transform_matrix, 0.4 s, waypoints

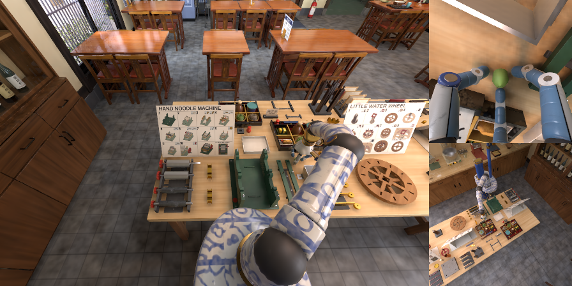R 550 -344 15, -1 -1 -100, 13 99 -1, 41, tips 0 -29 147, 25 14 146, -25 14 146. Base. Camera 16 149 825, 63 -2 -77, -3 -100 0
matrix: -0.992 0.128 -0.005 0.550 0.128 0.992 -0.009 -0.344 0.004 -0.010 -1.000 0.015; gripper: 0.041; thumb: 0.000 -0.029 0.147; index: 0.025 0.014 0.146; middle: -0.025 0.014 0.146
base: 0.000 0.000 0.000

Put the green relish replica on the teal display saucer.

matrix: -0.992 0.128 -0.005 0.550 0.128 0.992 -0.010 -0.344 0.004 -0.010 -1.000 0.015; gripper: 0.014; thumb: 0.000 -0.013 0.147; index: 0.013 0.007 0.147; middle: -0.013 0.007 0.146
